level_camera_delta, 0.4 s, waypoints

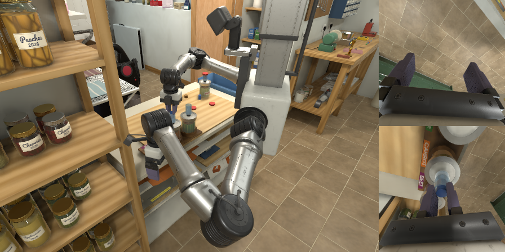R -85 546 957, 0 100 0, 95 0 -30, 20. L -96 533 557, 0 100 0, 32 0 95, 94. Base. Camera 756, 0 56 83, 100 0 0

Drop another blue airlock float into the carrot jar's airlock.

R500500500500500500511 L500500500 B500500500
